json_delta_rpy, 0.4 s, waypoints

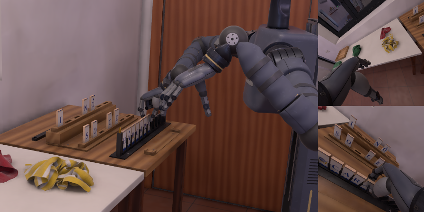R 461 -237 75, 6 3 -100, 93 -37 4, 7, tips 15 35 124, 23 57 126, 7 58 125, -10 43 56, -22 42 51. L 381 438 293, 0 0 -100, -100 0 0, 96, tips 15 12 123, 21 -106 124, 4 -106 125, -13 -107 122, -28 -104 102. Base. Camera 515 1777 654, -5 -97 -25, -100 3 6

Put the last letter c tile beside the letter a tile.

{"right": {"position": {"x": 0.8, "y": -0.3, "z": 18.6}, "rotation": {"roll": -0.1, "pitch": 0.5, "yaw": 0.0}, "grip": 0.22, "thumb": {"thumb_x": 0.0, "thumb_y": -6.3, "thumb_z": 0.0}, "index": {"index_x": 0.0, "index_y": 8.5, "index_z": 0.0}, "middle": {"middle_x": 0.0, "middle_y": 6.6, "middle_z": 0.0}, "ring": {"ring_x": 0.0, "ring_y": -1.8, "ring_z": 5.0}, "little": {"little_x": 0.1, "little_y": -1.8, "little_z": 4.3}}, "left": {"position": {"x": -0.4, "y": 0.3, "z": -0.8}}, "base": {"forward": -0.2, "left": 0.0, "turn_left": 0.1}}
